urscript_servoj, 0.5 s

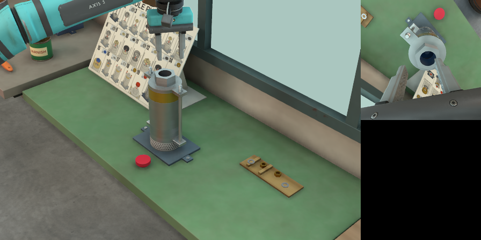R joints 14 22 56 0 102 -77, 836 -191 1103, 0 0 -100, -89 46 0, 47. Camera 85 -1229 1779, 50 66 -57, 80 -60 0
servoj([0.2430, 0.3892, 0.9714, 0.0008, 1.7765, -1.3401])
rq_move(147)

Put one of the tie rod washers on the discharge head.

servoj([0.3562, 0.5277, 0.8616, 0.0041, 1.7471, -1.3180])
rq_move(196)
